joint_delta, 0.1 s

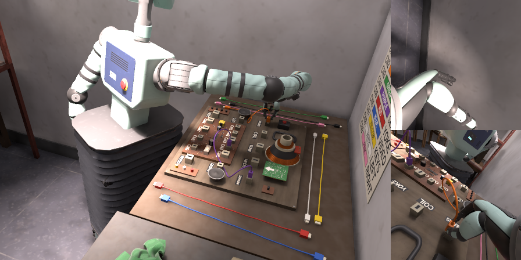R joints 77 68 -75 70 -93 116 42, 480 -343 865, -17 -15 -97, -48 87 -4, 4, tips 12 28 104, 13 52 105, 6 38 54. L joints -31 15 -38 53 23 100 99, 53 303 590, 94 1 35, -27 -61 74, 81, tips 13 10 103, 18 -89 104, 3 -90 105. Torso joints 198. Base. Camera -553 -1070 1613, 53 63 -56, 78 -62 4

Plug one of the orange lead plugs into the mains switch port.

R479519530527521456502496t500504499i500495499m500499500 L500500500500500500500500t500500500i500500500m500500500 B500500500
